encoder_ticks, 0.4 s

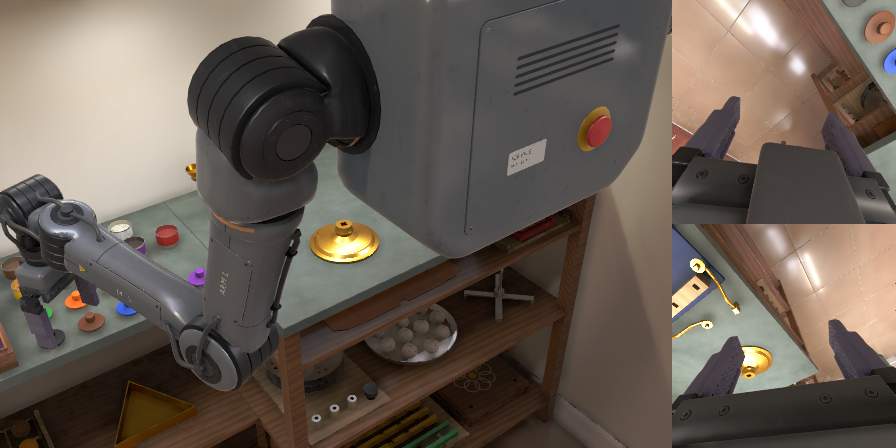R joints 30 75 -51 105 -68 0 43, 362 -378 187, -2 31 -95, -93 34 13, 94. L joints 10 3 21 97 -3 -107 16, 460 400 169, 0 0 -100, 57 -82 0, 94. Torso joints 656. Base. Camera -487 516 898, 70 -45 -56, -57 -82 -3
2395,2901,1465,3245,1273,2045,2535,94,2164,2080,2290,3147,2015,829,2232,94,656,0,0,2048

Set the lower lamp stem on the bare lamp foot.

2601,2777,1247,3197,1273,2028,2205,94,2164,2080,2290,3148,2015,827,2232,94,656,0,0,2048
